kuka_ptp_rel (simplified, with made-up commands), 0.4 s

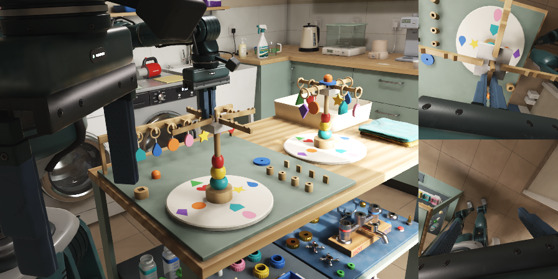R joints 123 66 -93 120 -64 107 -122, 339 -271 1237, 0 0 -100, 0 -100 0, 110. L joints 83 108 -76 133 -84 95 -15, 254 420 1101, 0 1 -100, -65 -76 0, 7. Torso joints 496. Base. Camera 488 -490 1372, -23 91 -34, 97 23 -5

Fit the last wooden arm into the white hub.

L: PTP_REL {A1 0.03, A2 0.08, A3 -0.03, A4 0.06, A5 0.07, A6 -0.16, A7 -0.05}
L: GRIP(16.9)
